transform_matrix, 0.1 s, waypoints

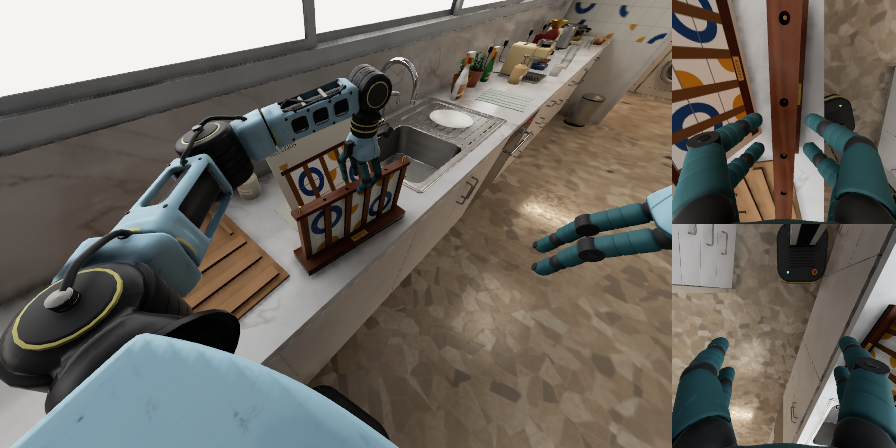R 380 -159 1306, 0 0 -100, 0 100 0, 112, tips 19 -66 131, 19 66 131, -19 66 131, -19 -66 131. L 565 246 1157, 1 3 -100, -38 -92 -3, 44, tips 18 30 131, 19 -30 131, -19 -30 131, -19 30 131. Base. Head 32 49. Camera 121 41 1534, 56 35 -75, 52 -85 0
right matrix: -1.000 -0.001 -0.002 0.380 -0.001 1.000 0.000 -0.159 0.002 0.000 -1.000 1.306; gripper: 0.112; thumb: 0.019 -0.066 0.131; index: 0.019 0.066 0.131; middle: -0.019 0.066 0.131; ring: -0.019 -0.066 0.131
left matrix: 0.925 -0.381 0.008 0.565 -0.381 -0.924 0.029 0.246 -0.004 -0.030 -1.000 1.157; gripper: 0.044; thumb: 0.018 0.030 0.131; index: 0.019 -0.030 0.131; middle: -0.019 -0.030 0.131; ring: -0.019 0.030 0.131
base: 0.000 0.000 0.000
head: 0.550 0.849

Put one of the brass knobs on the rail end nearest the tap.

right matrix: -1.000 0.000 -0.001 0.380 0.000 1.000 0.000 -0.159 0.001 0.000 -1.000 1.306
left matrix: 0.925 -0.379 0.000 0.565 -0.379 -0.925 0.034 0.246 -0.013 -0.032 -0.999 1.187
head: 0.542 0.849
